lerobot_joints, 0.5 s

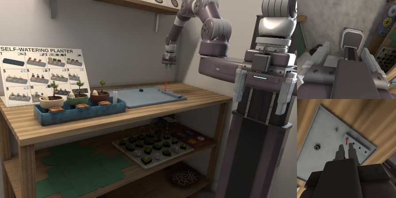R joints 114 47 26 65 -9 31 28, -176 -665 149, -16 -15 -98, -71 71 1, 15. L joints -4 6 34 108 0 32 4, 377 167 252, 0 0 -100, 0 -100 0, 94. Torso joints 845. Base. Camera 928 373 380, -65 -71 -27, -75 65 10
{"right_j1.pos": 114.5, "right_j2.pos": 47.3, "right_j3.pos": 26.3, "right_j4.pos": 64.6, "right_j5.pos": -9.2, "right_j6.pos": 30.6, "right_j7.pos": 27.9, "right_grip.pos": 16, "left_j1.pos": -3.7, "left_j2.pos": 5.7, "left_j3.pos": 34.3, "left_j4.pos": 107.8, "left_j5.pos": 0.0, "left_j6.pos": 32.2, "left_j7.pos": 3.7, "left_grip.pos": 100, "t1.pos": 844.7, "forward.pos": 0.0, "left.pos": 0.0, "turn_left.pos": 0.0}

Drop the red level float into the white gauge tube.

{"right_j1.pos": 114.5, "right_j2.pos": 51.6, "right_j3.pos": 26.5, "right_j4.pos": 62.1, "right_j5.pos": -9.0, "right_j6.pos": 28.9, "right_j7.pos": 28.4, "right_grip.pos": 16, "left_j1.pos": -3.7, "left_j2.pos": 5.7, "left_j3.pos": 34.3, "left_j4.pos": 107.8, "left_j5.pos": 0.0, "left_j6.pos": 32.2, "left_j7.pos": 3.7, "left_grip.pos": 100, "t1.pos": 844.7, "forward.pos": 0.0, "left.pos": 0.0, "turn_left.pos": 0.0}
